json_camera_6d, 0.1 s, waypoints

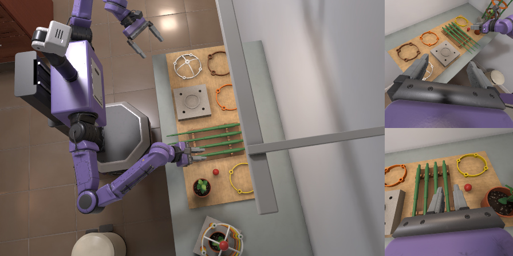R 41 114 1379, 82 6 57, 17 93 -34, 25. L -168 -336 1332, 62 68 39, -66 72 -21, 94. Base. Camera 1477, -2 -30 -95
{"right": {"position": [0.041, 0.114, 1.379], "rotation": [0.546, -0.374, -0.749, 0.169, 0.925, -0.339], "gripper": 0.025}, "left": {"position": [-0.168, -0.336, 1.332], "rotation": [0.422, 0.124, -0.898, -0.662, 0.719, -0.212], "gripper": 0.094}, "base": [0.000, 0.000, 0.000]}

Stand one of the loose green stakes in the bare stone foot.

{"right": {"position": [0.068, 0.112, 1.427], "rotation": [0.656, -0.333, -0.678, 0.165, 0.939, -0.302], "gripper": 0.025}, "left": {"position": [-0.168, -0.336, 1.333], "rotation": [0.423, 0.128, -0.897, -0.663, 0.718, -0.210], "gripper": 0.094}, "base": [0.000, 0.000, 0.001]}
